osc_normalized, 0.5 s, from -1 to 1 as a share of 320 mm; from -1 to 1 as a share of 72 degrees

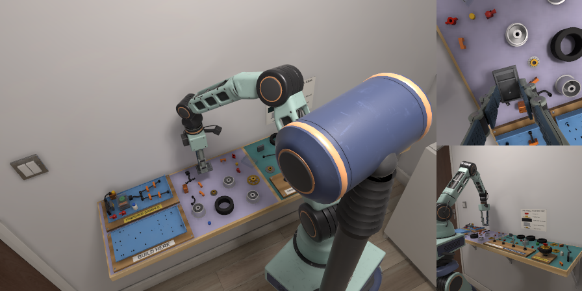R 544 14 113, 0 0 -100, -89 45 0, 35. Base. Camera -163 458 1005, 57 -43 -70, -68 -72 -11

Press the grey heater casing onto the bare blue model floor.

[-0.006, 0.439, -0.018, -0.003, 0.001, -0.492, 0.67, 0.000, 0.000, 0.000]
